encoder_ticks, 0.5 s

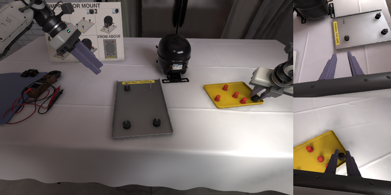R joints 112 60 -122 100 -116 64 77, 590 -413 795, 51 -27 -82, -47 -88 0, 23. L joints 86 32 -61 44 -80 95 -68, 630 229 870, 7 -54 -84, -99 -13 0, 36. Torso joints 196. Base. Head 3 44. Camera 152 5 1169, 72 4 -69, 6 -100 0
3328,2727,659,3191,723,2777,2924,23,3030,2413,1351,2553,1133,3131,1270,36,196,0,0,2048,2086,2543

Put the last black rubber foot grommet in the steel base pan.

3398,2673,701,3223,805,2832,2879,22,3030,2413,1351,2552,1133,3132,1270,36,195,0,0,2048,2086,2543
